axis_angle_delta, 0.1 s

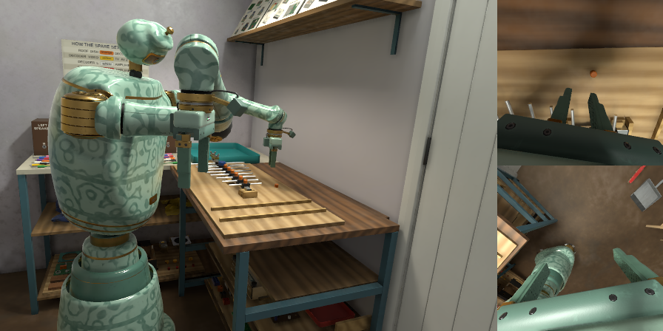R 412 -390 271, 0 0 -100, 0 -100 0, 110. L 508 457 114, -1 -1 -100, 27 -96 0, 30. Base. Camera 597 -1003 440, -13 97 -23, 99 14 6

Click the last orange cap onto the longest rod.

right position: 0.0 0.0 0.0; rotation: 0.78 0.62 0.00 0.1
left position: 3.3 -1.0 -2.2; rotation: -0.24 -0.77 -0.60 0.8
base: 0.0 0.0 0.0
